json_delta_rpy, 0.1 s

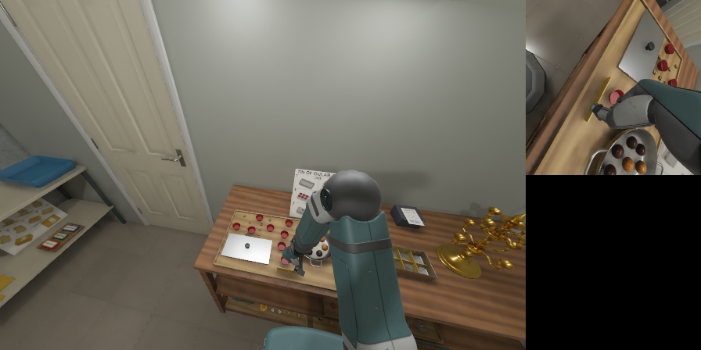R 417 114 85, 7 -51 -86, 30 83 -47, 0, tips 50 47 117, 20 47 121, 6 40 64. Base. Camera 24 191 890, 76 16 -63, 21 -98 0

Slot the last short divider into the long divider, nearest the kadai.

{"arm": {"position": {"x": 0.6, "y": 0.1, "z": -10.9}}}
